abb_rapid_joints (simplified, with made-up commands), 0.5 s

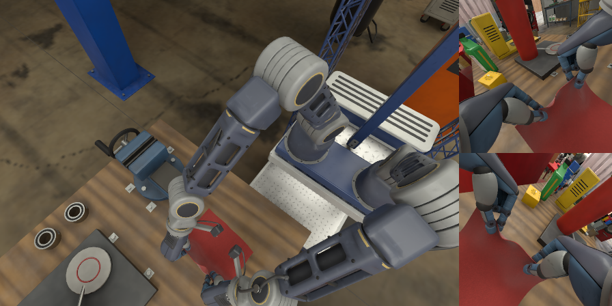R joints 23 31 10 103 28 21 -37, 738 -221 960, -12 15 -98, 99 1 -12, 0, tips 12 32 106, 14 44 106, 5 37 53, -9 36 47. L joints -10 37 10 96 -130 -20 150, 745 -126 959, -22 -43 -88, -96 23 12, 0, tips 12 -32 106, 14 -43 106, 5 -38 53, -8 -36 47. Torso joints 517. Camera 723 -105 1664, -37 -26 -89, -62 78 3
T_ROB_R: MoveAbsJ [22.8,30.5,9.6,103.4,28.4,21.1,-37.2], v10, fine, tool0;
T_ROB_R: g_MoveTo 0.0;
T_ROB_R: Set_thumb [12.2,31.7,105.6];
T_ROB_R: Set_index [13.8,43.9,105.6];
T_ROB_R: Set_middle [5.2,37.5,52.8];
T_ROB_R: Set_ring [-8.5,35.9,46.8];
T_ROB_L: MoveAbsJ [-9.7,37.2,9.7,96.3,-130.2,-20.0,149.7], v10, fine, tool0;
T_ROB_L: g_MoveTo 0.0;
T_ROB_L: Set_thumb [12.2,-32.0,105.8];
T_ROB_L: Set_index [14.0,-43.3,105.5];
T_ROB_L: Set_middle [5.3,-37.7,53.0];
T_ROB_L: Set_ring [-8.4,-36.3,46.6];
Set_torso [517.3];

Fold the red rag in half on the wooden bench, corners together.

T_ROB_R: MoveAbsJ [54.1,28.6,43.3,120.3,41.6,2.7,-58.9], v300, fine, tool0;
T_ROB_R: Set_thumb [13.0,44.7,100.7];
T_ROB_R: Set_index [15.5,31.9,101.2];
T_ROB_R: Set_middle [5.2,37.5,52.7];
T_ROB_R: Set_ring [-8.5,35.7,47.0];
T_ROB_L: MoveAbsJ [21.5,41.4,52.8,113.1,-121.4,8.9,123.9], v400, fine, tool0;
T_ROB_L: Set_thumb [13.1,-46.7,101.1];
T_ROB_L: Set_index [15.7,-31.1,101.0];
T_ROB_L: Set_middle [5.3,-37.5,53.2];
T_ROB_L: Set_ring [-8.4,-35.6,47.0];
Set_torso [518.2];
